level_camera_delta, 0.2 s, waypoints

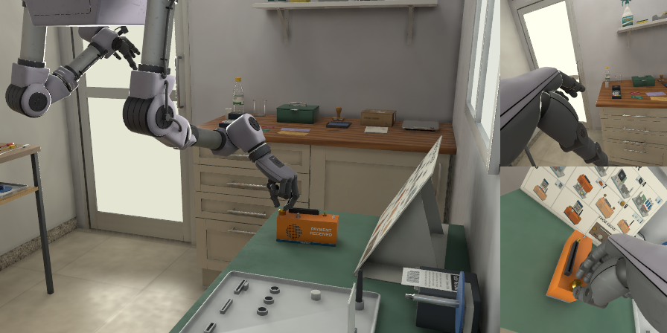R 84 450 1294, -1 100 -1, 91 0 -42, 13, tips 15 33 124, 22 61 126, 5 62 126, -11 40 66, -27 38 59. L -402 98 1798, 45 77 44, 18 41 -89, 96, tips 15 13 123, 26 -106 124, 5 -107 125, -16 -106 122, -40 -102 103. Base. Camera 550, 0 26 97, 100 1 0

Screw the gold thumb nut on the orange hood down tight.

R500500500501456499497t500501500i500498500m500498500r500500499l500500500 L500500500t499500500i500501500 B500500500
